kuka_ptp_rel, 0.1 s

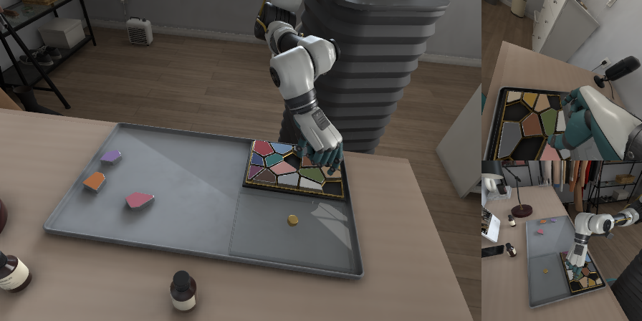R joints -4 18 109 39 -74 -36, 398 -242 73, 0 -1 -100, 75 66 -1, 45, tips 15 6 125, 15 88 125, 6 43 74, -10 41 66, -21 39 60. Torso joints 429. Base. Camera 860 -500 544, -71 12 -70, 12 99 5

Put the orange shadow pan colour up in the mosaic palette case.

PTP_REL {A1 -0.05, A2 0.10, A3 0.01, A4 0.10, A5 0.07, A6 0.02}
GRIP(45.1)
SET_base({forward -0.9, left -1.3, turn_left 0.12})
